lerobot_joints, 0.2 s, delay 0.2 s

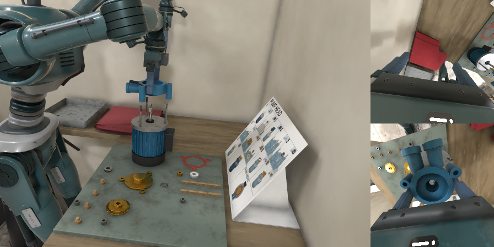R joints 109 21 -97 103 -72 87 91, 396 -32 299, -2 -2 -100, 18 98 -2, 92. L joints -25 129 31 92 125 -89 21, 441 373 395, 0 0 -100, 0 -100 0, 110. Torso joints 468. Base. Camera 394 -969 553, 12 92 -38, 99 -10 8
{"right_j1.pos": 109.4, "right_j2.pos": 21.2, "right_j3.pos": -96.6, "right_j4.pos": 103.4, "right_j5.pos": -71.6, "right_j6.pos": 87.5, "right_j7.pos": 91.1, "right_grip.pos": 84, "left_j1.pos": -25.4, "left_j2.pos": 129.3, "left_j3.pos": 31.0, "left_j4.pos": 91.7, "left_j5.pos": 124.8, "left_j6.pos": -88.6, "left_j7.pos": 20.5, "left_grip.pos": 100, "t1.pos": 467.6, "forward.pos": 0.0, "left.pos": 0.0, "turn_left.pos": 0.0}

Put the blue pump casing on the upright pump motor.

{"right_j1.pos": 108.8, "right_j2.pos": 18.2, "right_j3.pos": -96.8, "right_j4.pos": 102.2, "right_j5.pos": -71.9, "right_j6.pos": 86.3, "right_j7.pos": 92.7, "right_grip.pos": 75, "left_j1.pos": -25.2, "left_j2.pos": 129.2, "left_j3.pos": 31.0, "left_j4.pos": 91.9, "left_j5.pos": 124.8, "left_j6.pos": -88.7, "left_j7.pos": 20.6, "left_grip.pos": 100, "t1.pos": 467.9, "forward.pos": 0.1, "left.pos": 0.0, "turn_left.pos": 0.0}
